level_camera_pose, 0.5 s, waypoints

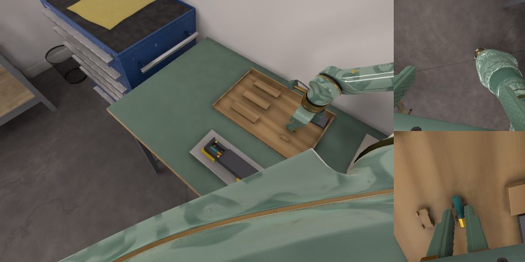R 344 584 357, 0 100 1, 68 0 73, 15. L -570 146 12, 0 100 0, 92 0 40, 110. Base. Head -23 60. Camera 1481, 0 87 50, 100 0 0
R586646339500600501568500573015 L358537253500600500592500540110 B500500500 E500500

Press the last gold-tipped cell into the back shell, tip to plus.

R586648339500600501568500573008
